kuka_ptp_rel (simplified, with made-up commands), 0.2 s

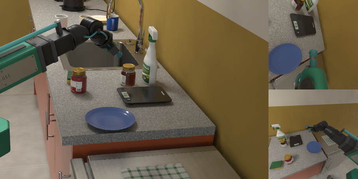R joints -73 105 34 59 0 -56 109, 258 668 263, 22 71 -66, 50 50 71, 40. Torso joints 658. Camera 1084 -751 831, -43 81 -40, 87 49 7

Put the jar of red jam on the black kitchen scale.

PTP_REL {A1 -3.80, A2 -1.20, A3 0.0, A4 -0.4, A5 -0.53, A6 1.14, A7 0.54}
